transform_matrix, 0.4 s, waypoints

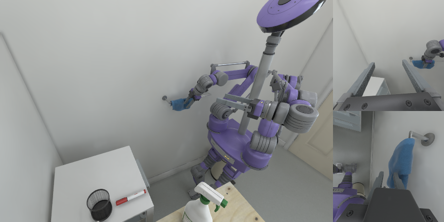R 191 -279 156, 16 -42 -90, 0 -91 42, 28. L 326 118 450, 40 -91 -11, -91 -38 -16, 80. Camera 789 479 733, -41 -72 -56, -89 45 7
right matrix: 0.987 0.001 0.158 0.191 0.068 -0.906 -0.417 -0.279 0.143 0.422 -0.895 0.156; gripper: 0.028
left matrix: -0.106 -0.912 0.396 0.326 -0.168 -0.376 -0.911 0.118 0.980 -0.163 -0.113 0.450; gripper: 0.080

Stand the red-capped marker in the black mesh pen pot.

right matrix: 0.987 0.001 0.158 0.191 0.068 -0.907 -0.417 -0.223 0.143 0.422 -0.895 0.226
